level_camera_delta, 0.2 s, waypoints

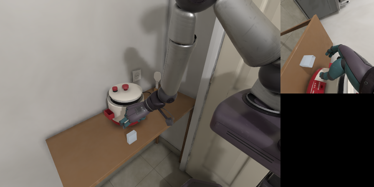R -47 471 492, -28 85 44, -88 -4 -48, 64, tips 15 7 124, 24 86 125, 6 86 125, -10 40 66, -21 39 60. Camera 1401, -1 53 85, 100 1 0

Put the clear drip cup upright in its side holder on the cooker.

R508527484507484500501t500500500i500500500m500500500r500500500l500500500
